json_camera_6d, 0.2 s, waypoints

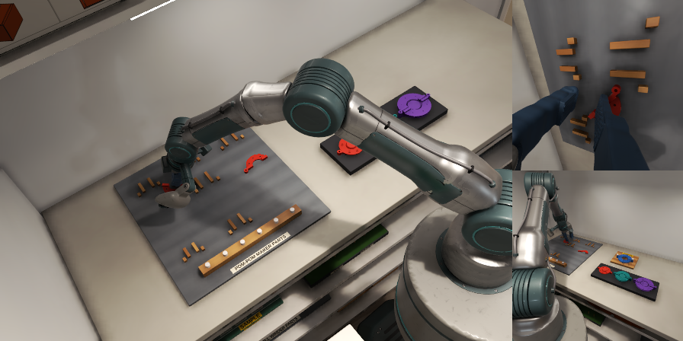R -215 25 1340, -21 39 89, 25 91 -34, 30. Base. Camera 1074, -11 -61 -78
{"arm": {"position": [-0.215, 0.025, 1.340], "rotation": [0.945, -0.153, 0.290, 0.251, 0.906, -0.340], "gripper": 0.030}, "base": [0.000, 0.000, 0.000]}

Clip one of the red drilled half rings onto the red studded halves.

{"arm": {"position": [-0.212, 0.039, 1.330], "rotation": [0.945, -0.153, 0.289, 0.251, 0.906, -0.342], "gripper": 0.030}, "base": [0.000, 0.000, 0.000]}
